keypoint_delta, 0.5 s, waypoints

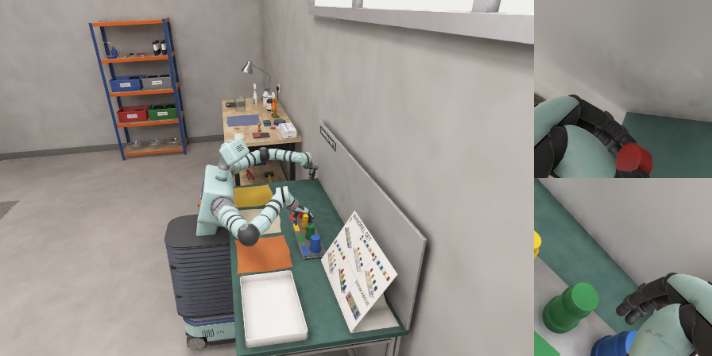R 133 997 1467, 0 100 0, 99 0 11, 53, tips 12 6 104, 18 72 105, 4 72 105. L 253 1072 2107, 0 100 0, -44 1 -90, 20, tips 12 -21 104, 18 -55 105, 3 -54 105. Base. Camera 1131, -2 45 89, 100 4 0

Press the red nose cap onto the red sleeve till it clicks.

R500500500496500499505500500t500500500i499500500m500500500 L465461436500500516499500481t503478493i499515495m500505498 B500500500
